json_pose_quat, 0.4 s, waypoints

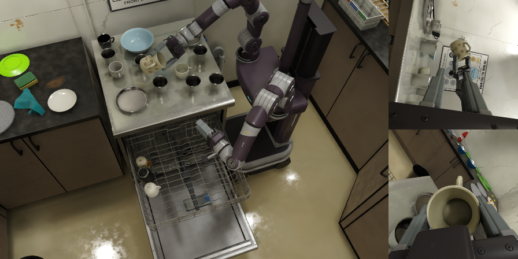R 569 -89 1062, 89 37 -26, 40 -38 83, 78. L 482 242 970, 40 -91 10, 0 11 99, 30. Base. Camera 752 1006 2241, -16 -50 -85, -95 31 0
{"right": {"position": [0.569, -0.089, 1.062], "rotation": [0.191, 0.598, 0.521, 0.578], "gripper": 0.078}, "left": {"position": [0.482, 0.242, 0.970], "rotation": [0.728, 0.655, 0.152, 0.135], "gripper": 0.030}, "base": [0.000, 0.000, 0.000]}

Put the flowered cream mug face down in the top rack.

{"right": {"position": [0.565, 0.010, 1.034], "rotation": [0.163, 0.413, 0.658, 0.608], "gripper": 0.068}, "left": {"position": [0.482, 0.242, 0.969]}}
